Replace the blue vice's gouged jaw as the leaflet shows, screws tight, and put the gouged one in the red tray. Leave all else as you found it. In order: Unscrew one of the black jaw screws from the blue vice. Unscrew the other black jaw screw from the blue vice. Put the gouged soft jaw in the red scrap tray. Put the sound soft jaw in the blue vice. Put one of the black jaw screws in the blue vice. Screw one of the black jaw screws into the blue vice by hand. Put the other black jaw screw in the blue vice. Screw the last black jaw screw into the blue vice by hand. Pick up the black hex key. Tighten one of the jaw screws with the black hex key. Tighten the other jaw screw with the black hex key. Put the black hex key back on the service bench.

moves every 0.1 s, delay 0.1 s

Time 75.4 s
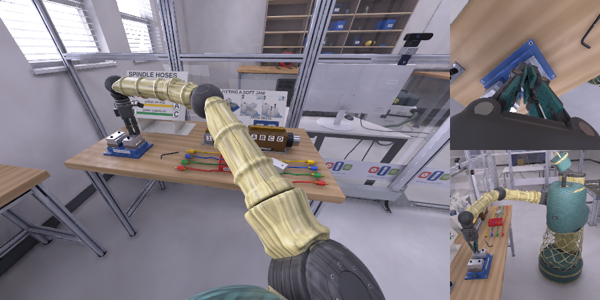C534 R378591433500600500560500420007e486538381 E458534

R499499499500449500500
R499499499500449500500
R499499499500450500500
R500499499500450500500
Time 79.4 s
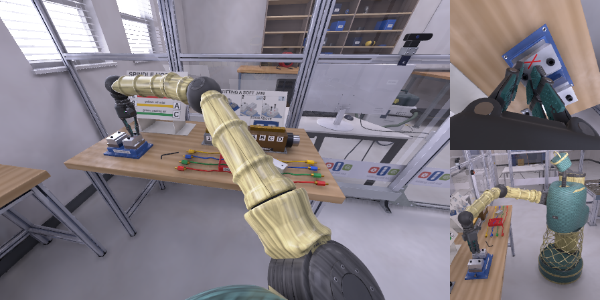C534 R378591433500600500405500467018e483530376 E458534

R500499499500551500500
R500500500500551500500
R500500500500553500500
R500499499501552500500
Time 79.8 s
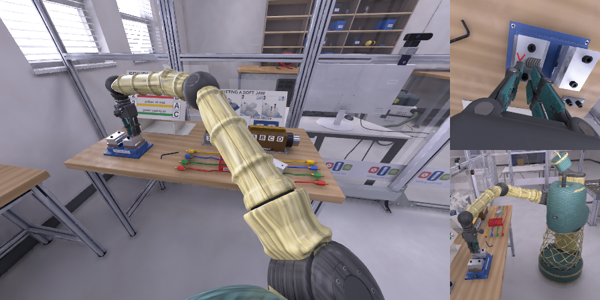C534 R378591433500600499411500545018e482526374 E458534

R500499500501552500500
R500500500500553500500
R500500500500552500500
R500499499500549500500
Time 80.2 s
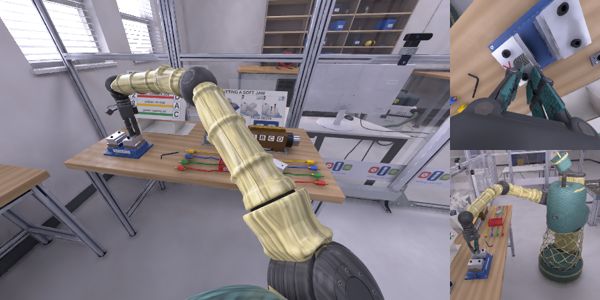C534 R378591433500600500471500596018e481523371 E458534

R500499499500539500482
R500500500500506500500
R500500500500472500500e501502502
R500500500500455500500
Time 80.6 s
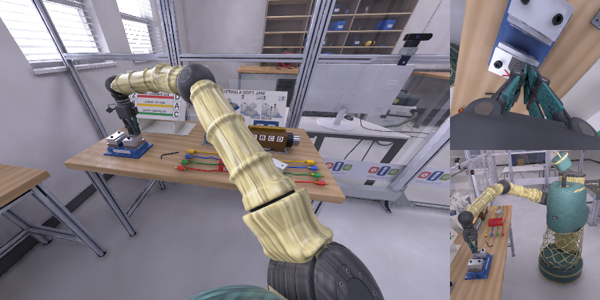C534 R378591433500600500483500598007e480522370 E458534

R500500500500449500500
R500499500500447500500
R500499500500448500500
R500499499500447500500
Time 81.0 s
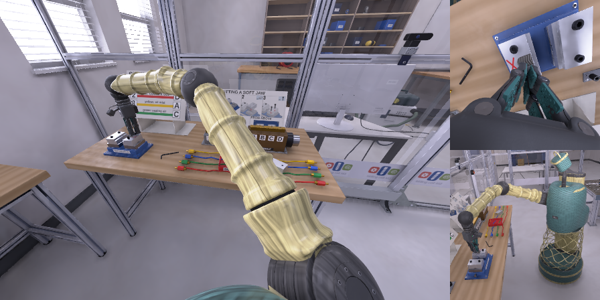C534 R378591433500600500417500556006e482526373 E458534

R500499499500448500500
R500499499499448500500
R500499499499449500500
R500499499499449500500
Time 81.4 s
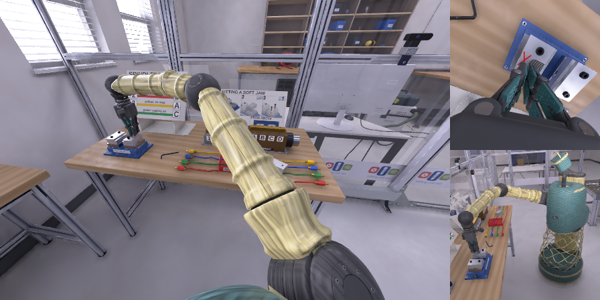C534 R378591433500600500402500480006e484530376 E458534

R500499499499450500500
R500499499499450500500
R500499499500450500500e501505503
R500499499500450500500
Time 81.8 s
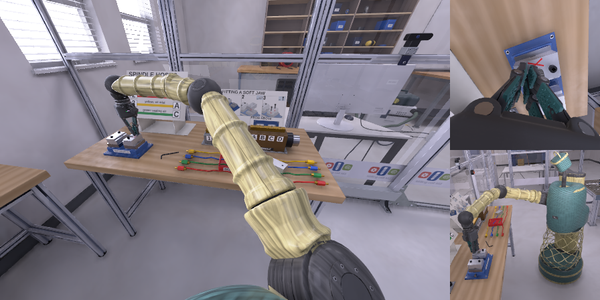C534 R378591433500600500444500417006e485533378 E458534

R500499499499450500500
R500499499499449500500
R500499499499449500500
R500499499500450500500
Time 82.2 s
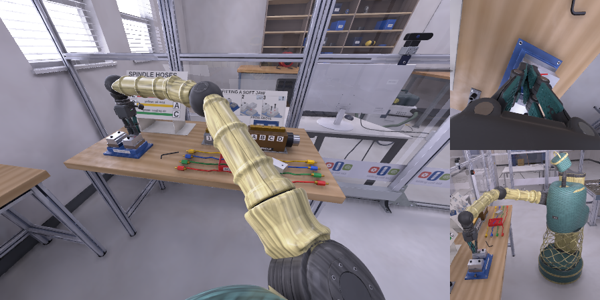C534 R378591433500600500519500402006e485536380 E458534

R500499499500450500500
R500499499499450500500
R499499499499450500500
R499499499500449500500
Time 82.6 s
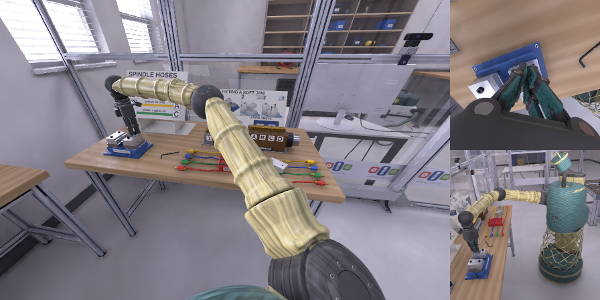C534 R378591433500600500582500443006e486539381 E458534

R499499499500450500500
R500499499500450500500
R500500499500450500500
R500500500500450500500
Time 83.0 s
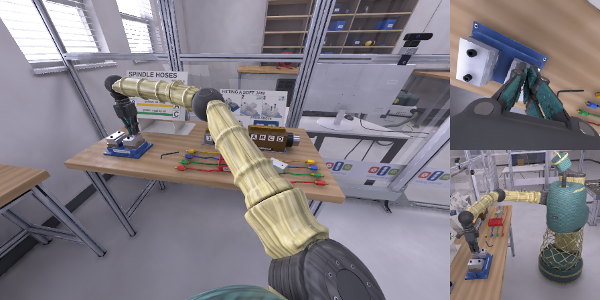C534 R378591433500600501599500517006e487541382 E458534

R499500500500453500500
R500500499500458500500
R500500499500475500500
hold
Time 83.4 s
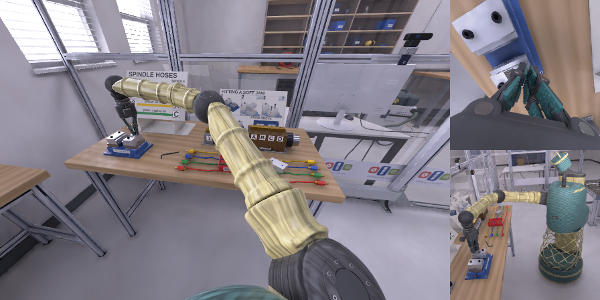C534 R378591433500600500573500568006e487543383 E458534

hold
hold
R500499500500500500512
hold
hold
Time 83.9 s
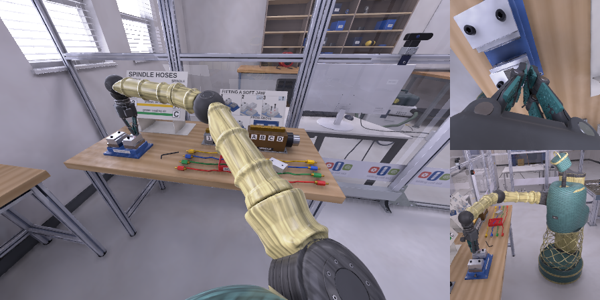C534 R378591433500600500572500569015e487543383 E458534

R500500499
R500499499500501500500
R500496500500503500500
R499492499500509500540
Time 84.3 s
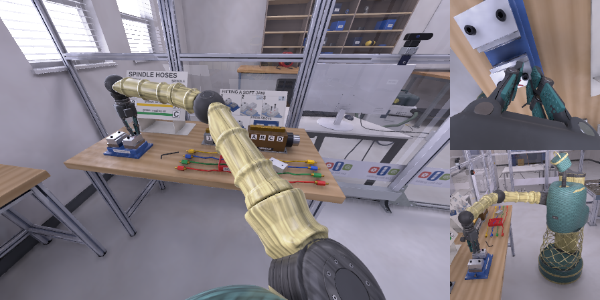C534 R378590433500600500573500568018e487543383 E458534

R499490497500518500540
R498490494500527500540
R497493491500536500540
R496497489500540500518
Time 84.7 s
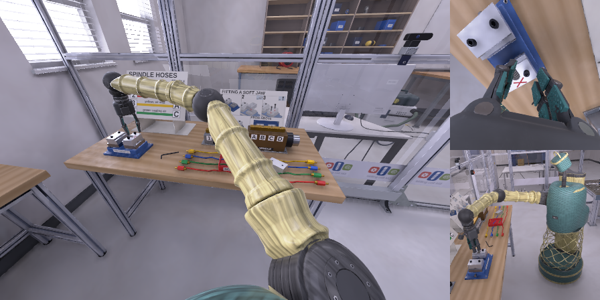C534 R377587431500600500592500540059e486540382 E458534

R496501489500538500500
R497506491500530500500
R498512494500519500500
R499516497500510500500
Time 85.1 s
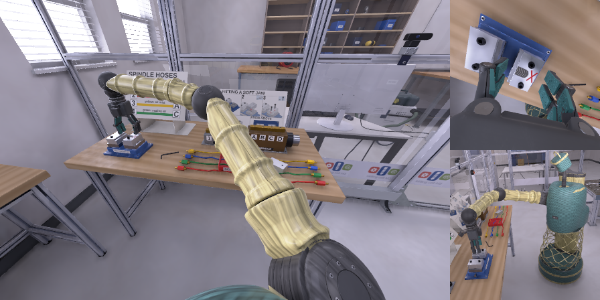C534 R376588427500600501599500490072e487539381 E458534

R500518499500504500500
R501517500
R500512500
R500506500
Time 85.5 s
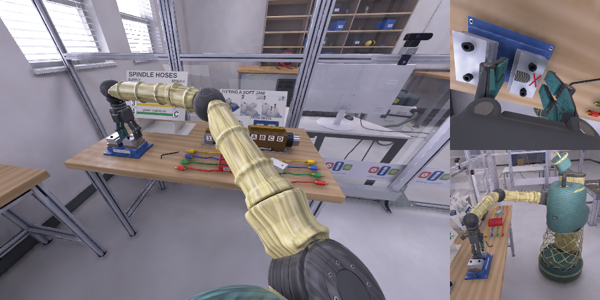C534 R376596427500600501599500484072e488541383 E458534

hold
hold
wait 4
R500499500
hold
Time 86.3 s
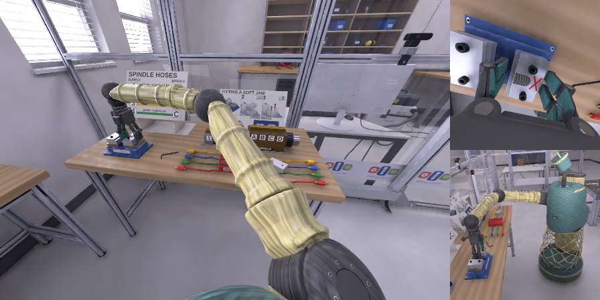C534 R376597427500600500599500484072e488542383 E458534

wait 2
R500500499500500500460
R500500499500500500460
R500499500500500500460
R500499500500500500490
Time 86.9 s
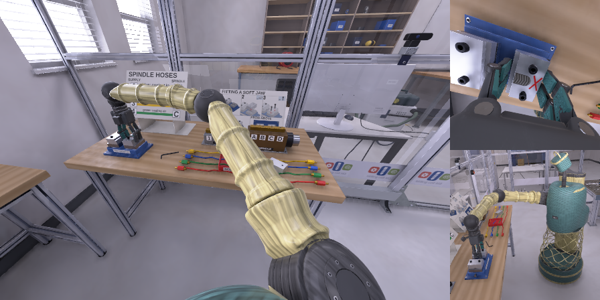C534 R376597427500600500599500484056e488542383 E458534

R500498500500500500490
R500496500500500500490
R500493500
R500490499
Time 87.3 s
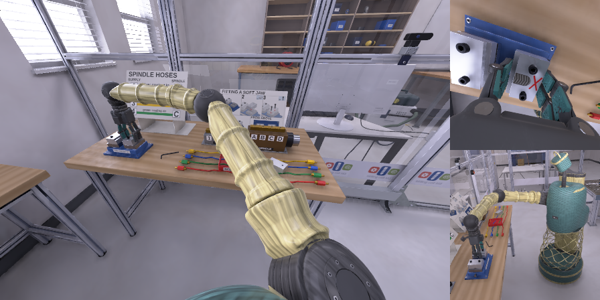C534 R376596427500600500599500484056e488541383 E458534

R500492499
hold
R500497500
hold
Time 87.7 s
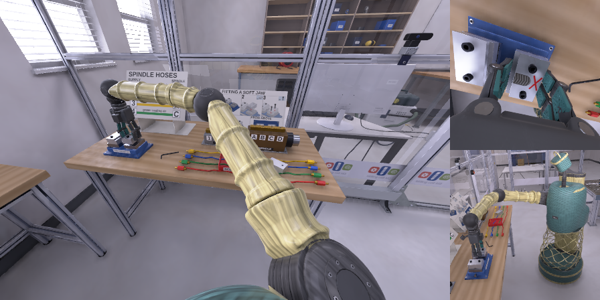C534 R376594427500600500599500484056e488541382 E458534

hold
R500498499
hold
R500494499
R500489499
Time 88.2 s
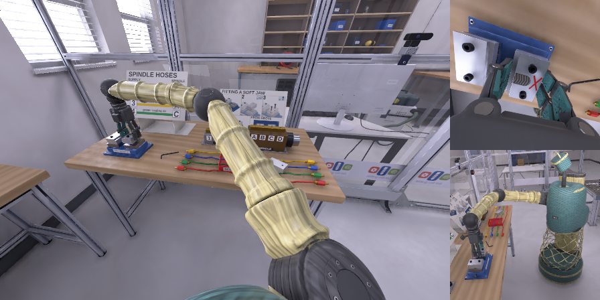C534 R376593427500600500599500484056e488540382 E458534

R501483499
R504478499
R512476497
R522477495
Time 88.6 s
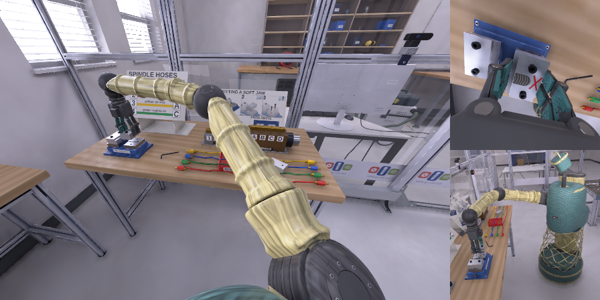C534 R379585426500600500599500484056e490536382 E458534

R535483493
R546490491499499500500
R555496489
R560501488
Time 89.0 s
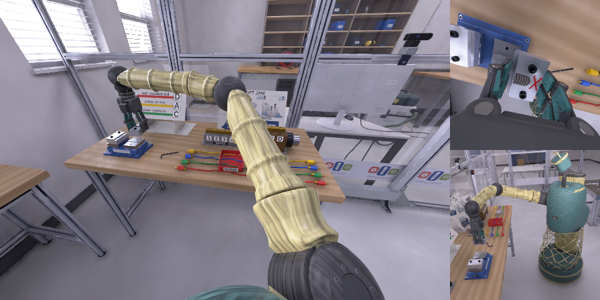C534 R397581423499600501599501485056e512531387 E458534

R562505487499499499500
R563506487
R563507487
R562507487499499499500
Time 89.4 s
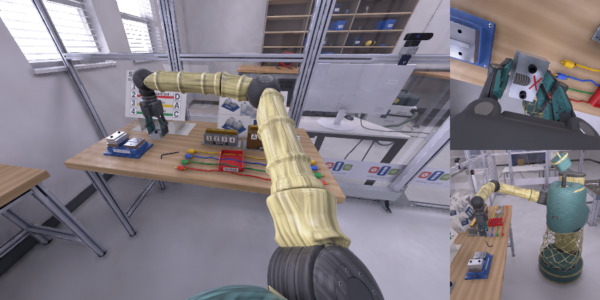C534 R425584417499600501599501486056e542532390 E458534

R561507487
R562507487499499499500
R562507487
R562508487499499499500
